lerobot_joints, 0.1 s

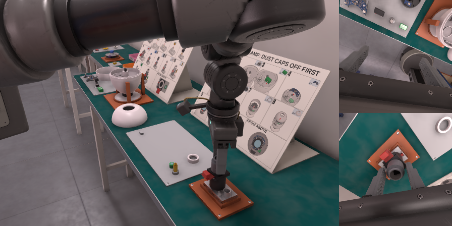R joints 107 47 -125 112 -65 3 12, 473 -356 914, 0 0 -100, 65 76 0, 44. L joints -51 132 41 88 -72 25 124, 529 482 1053, 0 0 -100, 0 -100 0, 110. Torso joints 746. Camera 47 -710 1315, 56 70 -45, 78 -63 -2
{"right_j1.pos": 107.3, "right_j2.pos": 47.2, "right_j3.pos": -125.4, "right_j4.pos": 111.5, "right_j5.pos": -65.1, "right_j6.pos": 3.0, "right_j7.pos": 11.7, "right_grip.pos": 40, "left_j1.pos": -51.1, "left_j2.pos": 132.2, "left_j3.pos": 40.6, "left_j4.pos": 88.4, "left_j5.pos": -72.2, "left_j6.pos": 25.5, "left_j7.pos": 123.5, "left_grip.pos": 100, "t1.pos": 746.4}

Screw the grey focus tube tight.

{"right_j1.pos": 106.8, "right_j2.pos": 47.7, "right_j3.pos": -124.6, "right_j4.pos": 111.2, "right_j5.pos": -65.4, "right_j6.pos": 3.1, "right_j7.pos": -15.8, "right_grip.pos": 40, "left_j1.pos": -51.2, "left_j2.pos": 132.2, "left_j3.pos": 40.6, "left_j4.pos": 88.4, "left_j5.pos": -72.1, "left_j6.pos": 25.4, "left_j7.pos": 123.6, "left_grip.pos": 100, "t1.pos": 747.4}
